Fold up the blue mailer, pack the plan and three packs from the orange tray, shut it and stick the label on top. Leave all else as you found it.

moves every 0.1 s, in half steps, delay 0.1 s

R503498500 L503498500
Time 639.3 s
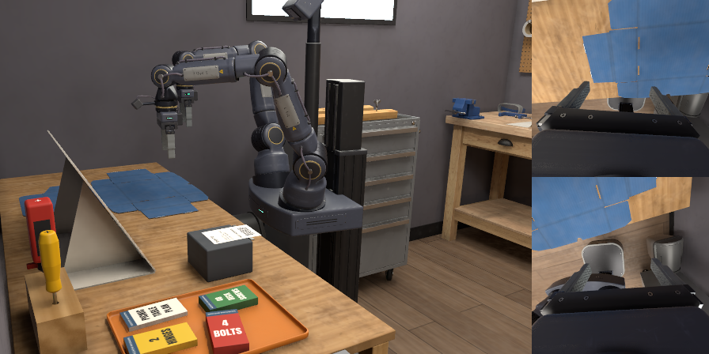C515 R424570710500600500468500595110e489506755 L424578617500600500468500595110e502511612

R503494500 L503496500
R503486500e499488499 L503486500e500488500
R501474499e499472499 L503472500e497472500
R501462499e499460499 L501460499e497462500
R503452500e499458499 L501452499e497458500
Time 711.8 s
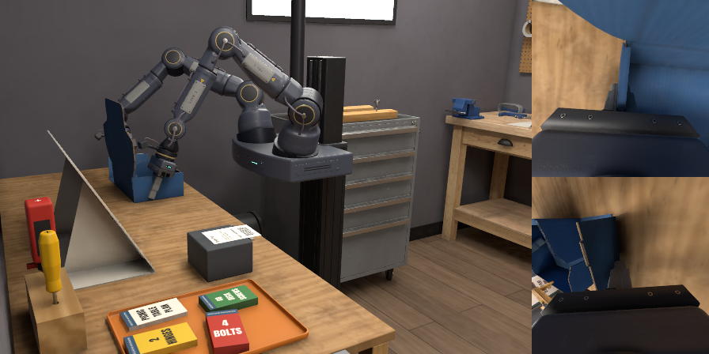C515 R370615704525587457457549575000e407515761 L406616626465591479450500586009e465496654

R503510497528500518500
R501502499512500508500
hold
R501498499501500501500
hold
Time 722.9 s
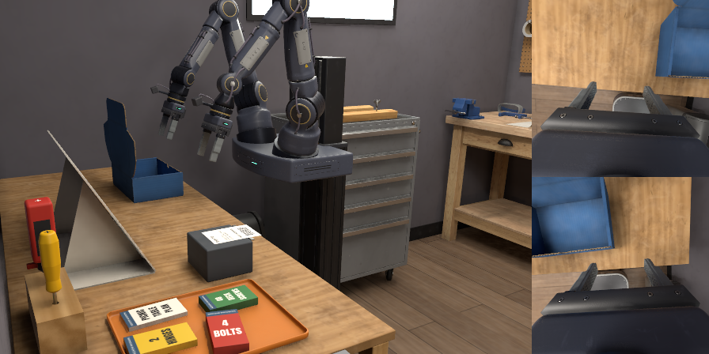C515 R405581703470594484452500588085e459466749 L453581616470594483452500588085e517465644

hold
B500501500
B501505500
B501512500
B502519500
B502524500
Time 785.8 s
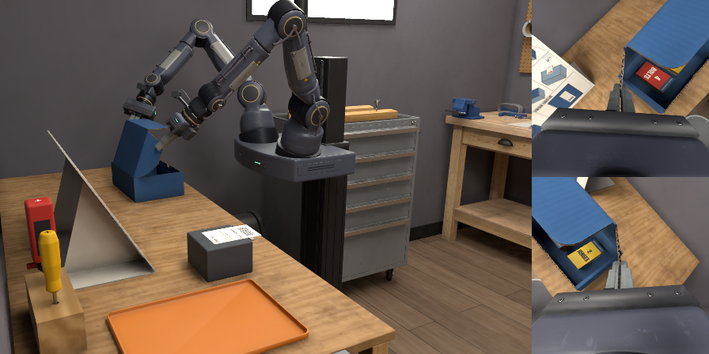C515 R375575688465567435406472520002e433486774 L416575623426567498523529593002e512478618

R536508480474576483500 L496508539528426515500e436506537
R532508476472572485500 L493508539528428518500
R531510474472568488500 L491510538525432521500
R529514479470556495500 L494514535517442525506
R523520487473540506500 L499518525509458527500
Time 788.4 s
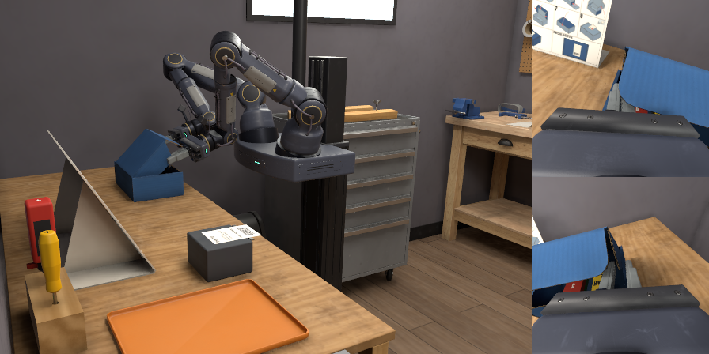C515 R396586692415530456458513590018e407519763 L419588639422529444439488578003e468500640

R491486549500498497496
R485478525502486487500
R483466499507474478500
R485462489508470471496
R488460487508468468500
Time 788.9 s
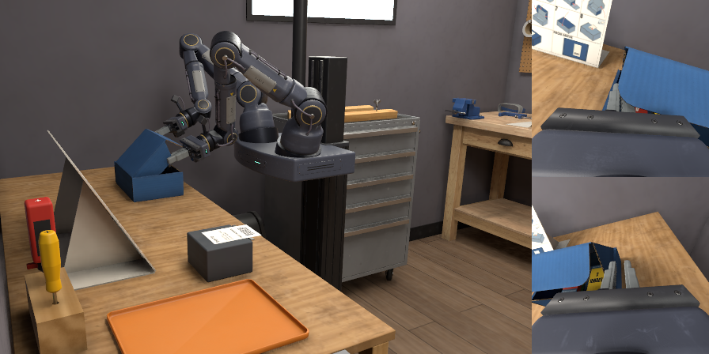C515 R392580699425541447449516584010e422500779 L418589639422529444439487578003e468500640

R486462485508466465497
R485462484510464464500
R483466472514466460497
R479468454520472451500
R481472433525480450500e466488419 L503502494501498499515
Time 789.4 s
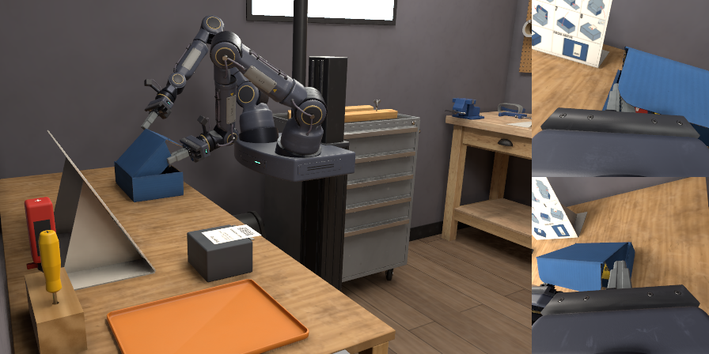C515 R387571694463567436433529569000e443482783 L418589639422529444439488578003e468501639

R486486420527492453500e443510414 L506502492
R489504420531502457500e430526407 L507502490
R507520428534506466500e443524403 L506504489
R534538436533506477500 L505502493
R535534462523504490500 L518494505
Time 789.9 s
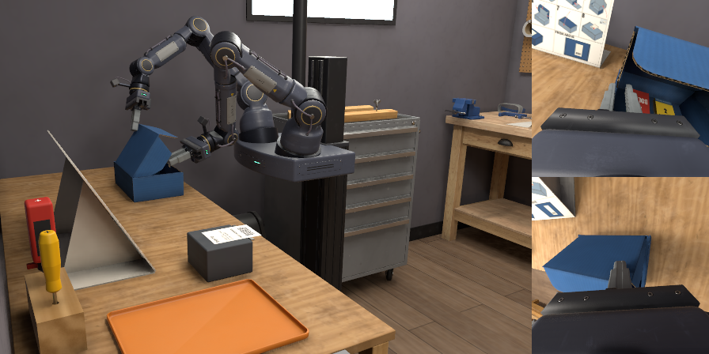C515 R385571674496590458444533576000e430484759 L419589638423530444439488578018e468500639

R520516487510502496500 L537484520
L547482516
L550482498
L548484478
L545486466500500500496
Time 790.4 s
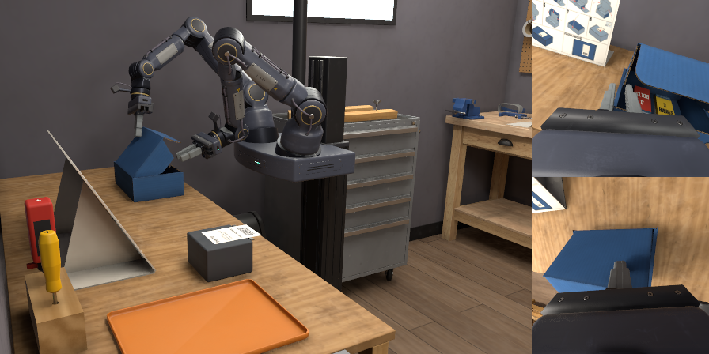C515 R388575671498593464446529579000e428485751 L430585639423530444439487578018e470497640

L527478473502514490500
L506464489502536473500
L499454501503548465496e665398443
L500456508501550463500e676414457
L497460511501552463497e661436485
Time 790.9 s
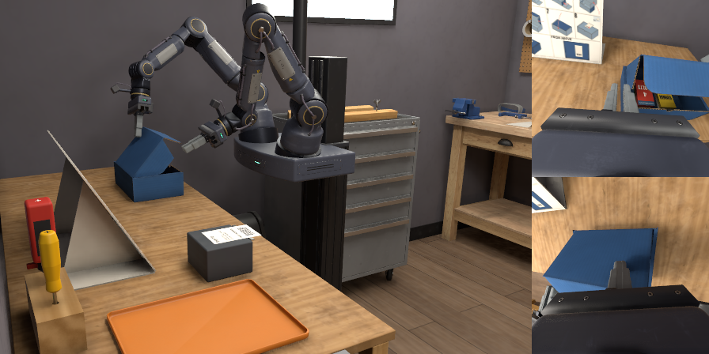C515 R388575671498593464446529579000e428485751 L433577635418547466459496591010e494481629

R504500502 L492466524503548465500
R508506503 L486478556504536472497
R513512505 L478494591504524480500
R514514506 L473512606502514485500
R514514506 L469524608500510489500
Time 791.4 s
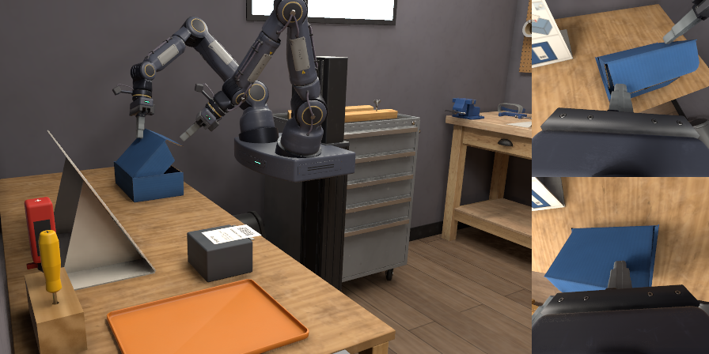C515 R390576671498593464446529579000e428485751 L429572649426567494492500600000e516470633

R514514506 L460532592500506494500
R513512505 L455534569
L469522543
R504502502 L488508517501500499500
hold
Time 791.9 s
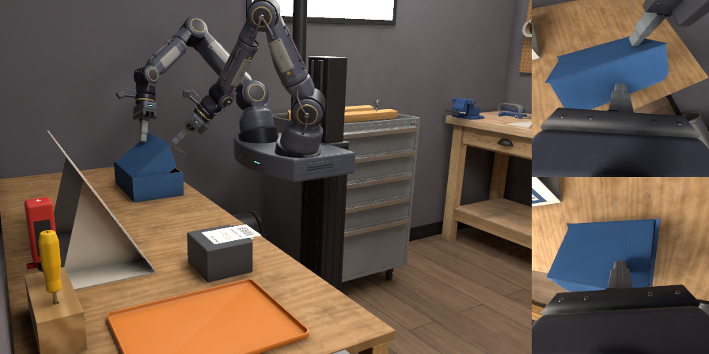C515 R392579672498593464446529579000e429485751 L419580669429571496495500600000e498473646

hold
hold
hold
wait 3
R508500503500504500500 L504518496499504501500
R512500508500508500500 L505538493499508501500
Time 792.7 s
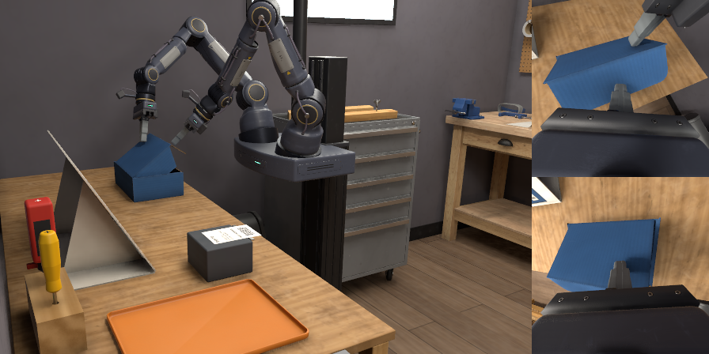C515 R392579672498593464446529579000e429485751 L419580668429571497496500600000e497473646

R511500506 L502544493500506500500
R508500503 L499540490
R507504502 L492534488
R507506502 L488526487
R507508502 L492518491
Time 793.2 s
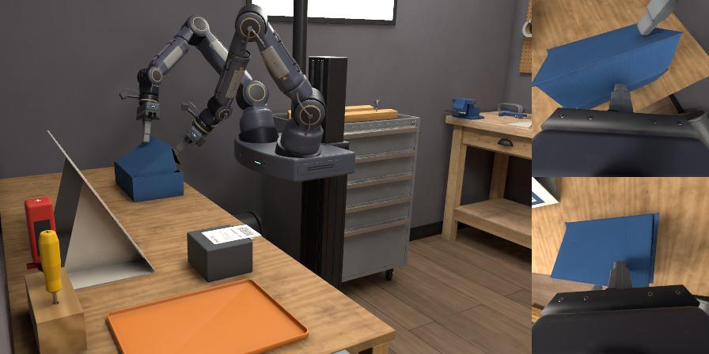C515 R394580674496593464449529581000e430484752 L418591666429571499499500600000e488480640

R508510503 L497514497
R508514503 L501512499
R511518503 L503514500
R511518503 L504514502
R511518503 L510506502500500503500
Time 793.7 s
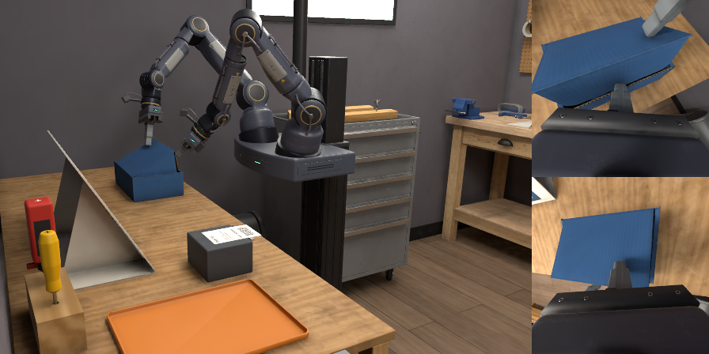C515 R396584675496593464449529581000e430484752 L417595665430571499499500600000e484484638

R511522503 L532482508501496510500
R513528502 L553458511499492517500
R511530500 L557442494498492521500
R511532500 L546442476499492520500
R510534502 L528464477
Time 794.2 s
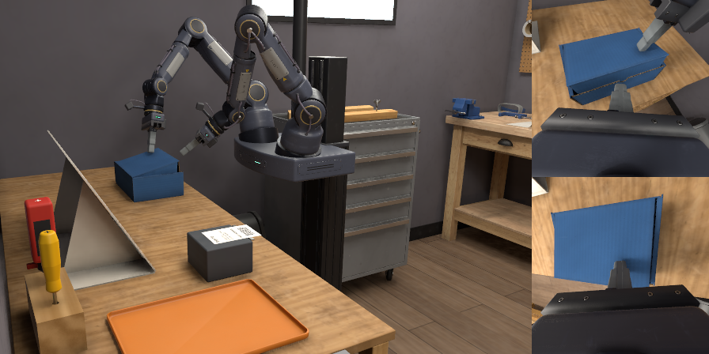C515 R398591675496593464449529581000e428485750 L428587665421561495494500600000e488481638

R510530502
R508526503
R507522502 L501500501
R507514502
hold
